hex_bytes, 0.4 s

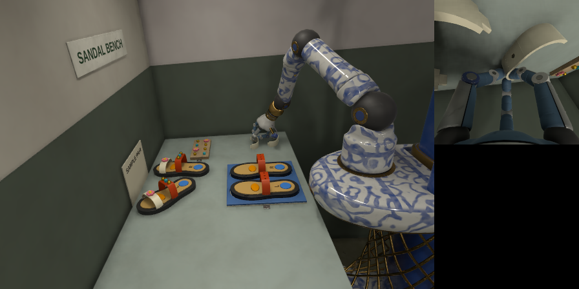R 139 614 1299, -46 82 34, -87 -50 2, 8, tips 0 -13 144, 10 6 144, -10 6 144. Base. Camera 638, -4 44 90, 100 9 0

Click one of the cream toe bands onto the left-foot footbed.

800800800800800800FFF80080A8007EB7F77FA81B7F47F7800800800
